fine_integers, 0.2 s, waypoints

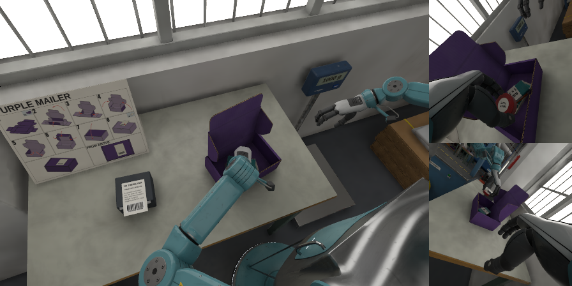R 412 -331 159, 12 22 -97, 46 85 26, 66, tips 15 6 125, 21 87 126, 4 87 125. L 434 50 137, 1 -2 -100, -77 64 -2, 46, tips 15 -13 124, 21 -73 125, 4 -74 125. Base. Camera 195 343 881, 42 -31 -85, -53 -85 5
41210,-33101,15886,7567,29560,3851,6614,1508,579,12465,2087,8669,12565,424,8717,12533,43391,5028,13721,-13249,28432,-395,4558,1543,-1324,12443,2116,-7344,12539,424,-7421,12546,0,0,0

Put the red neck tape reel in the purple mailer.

41211,-33080,15903,7566,29553,3869,6612,1512,588,12467,2086,8688,12564,426,8786,12554,46661,1005,12521,-13218,28367,-472,3095,1702,-3638,12052,2043,-5974,12243,398,-6621,12316,18,21,-3
